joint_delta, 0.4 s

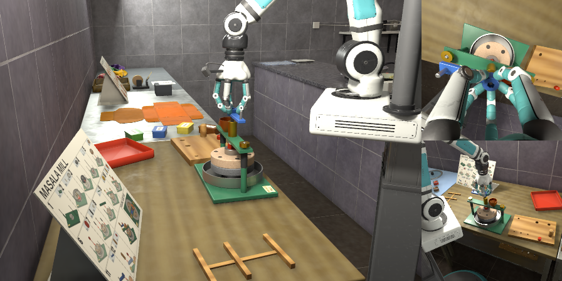R joints -19 1 132 4 45 108, 415 137 1097, 2 5 -100, -3 -100 -6, 26, tips 0 -22 147, 19 -7 145, 11 16 145, -13 16 146, -23 -4 146. Torso joints 777. Base. Camera 12 1288 1375, 37 -88 -30, -93 -38 -1

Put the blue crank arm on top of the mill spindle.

R501515506503478496485t499526484i480514487m486482487r519480483l534489480 B500500500
